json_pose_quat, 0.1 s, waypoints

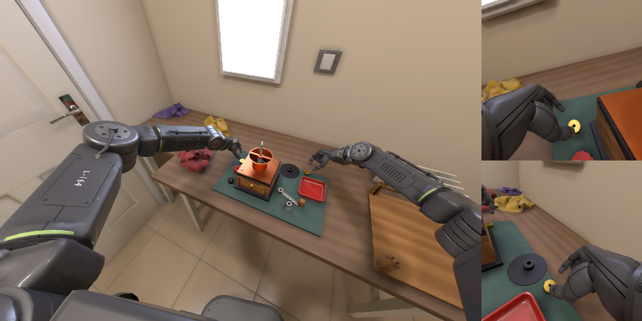R 659 -209 69, -11 43 -90, 97 24 0, 14, tips 13 21 104, 13 59 106, 5 37 53, -9 36 47, -18 35 43. L 677 116 68, 0 -43 -90, -100 0 0, 18, tips 12 -18 105, 13 -61 105, 5 -37 54, -8 -36 49, -18 -35 44. Base. Camera 136 14 574, 70 13 -70, 18 -98 0
{"right": {"position": [0.659, -0.209, 0.069], "rotation": [0.179, -0.599, -0.768, -0.137], "gripper": 0.014, "thumb": [0.013, 0.021, 0.104], "index": [0.013, 0.059, 0.106], "middle": [0.005, 0.037, 0.053], "ring": [-0.009, 0.036, 0.047], "little": [-0.018, 0.035, 0.043]}, "left": {"position": [0.677, 0.116, 0.068], "rotation": [0.157, 0.690, -0.689, 0.157], "gripper": 0.018, "thumb": [0.012, -0.018, 0.105], "index": [0.013, -0.061, 0.105], "middle": [0.005, -0.037, 0.054], "ring": [-0.008, -0.036, 0.049], "little": [-0.018, -0.035, 0.044]}, "base": [0.000, 0.000, 0.000]}

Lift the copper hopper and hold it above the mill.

{"right": {"position": [0.659, -0.209, 0.189], "rotation": [0.178, -0.593, -0.773, -0.136], "gripper": 0.015, "thumb": [0.013, 0.020, 0.104], "index": [0.013, 0.060, 0.106], "middle": [0.005, 0.036, 0.062], "ring": [-0.009, 0.034, 0.053], "little": [-0.019, 0.034, 0.047]}, "left": {"position": [0.644, 0.130, 0.148], "rotation": [0.223, 0.664, -0.665, 0.260], "gripper": 0.057, "thumb": [0.012, 0.010, 0.103], "index": [0.013, -0.089, 0.104], "middle": [0.005, -0.036, 0.062], "ring": [-0.008, -0.035, 0.052], "little": [-0.017, -0.033, 0.047]}}
